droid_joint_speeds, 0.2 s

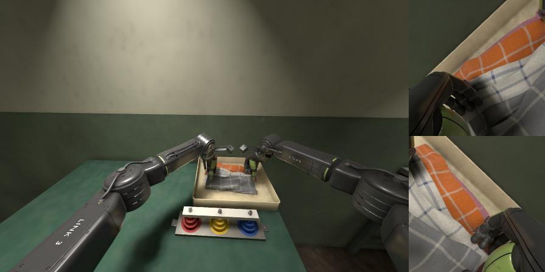R joints 92 31 -96 62 -95 61 -154, 649 -203 835, -20 3 -98, 97 14 -19, 39, tips 15 20 125, 21 74 126, 4 74 125, -12 74 121, -27 76 109. L joints 85 1 -83 44 69 -68 36, 651 -17 833, -19 -2 -98, -97 17 19, 43, tips 15 -18 125, 21 -76 126, 4 -76 125, -13 -77 122, -28 -79 110. Torso joints 305. Base. Camera 116 2 1306, 90 4 -44, 4 -100 0

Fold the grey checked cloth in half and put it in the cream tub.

[-0.01, 0.08, -0.02, 0.17, -0.17, -0.19, 0.15, 0.51, -0.002, -0.016, 0.000, 0.000, 0.009, 0.000, 0.000, 0.017, 0.000, 0.000, 0.018, 0.001, 0.000, 0.018, 0.000, -0.01, 0.07, -0.06, 0.18, -0.16, 0.12, 0.16, 0.46, 0.000, 0.019, 0.000, 0.000, -0.015, 0.000, 0.000, -0.019, 0.000, 0.000, -0.018, 0.000, -0.001, -0.019, 0.000, 0.000, 0.000, 0.000, 0.00]
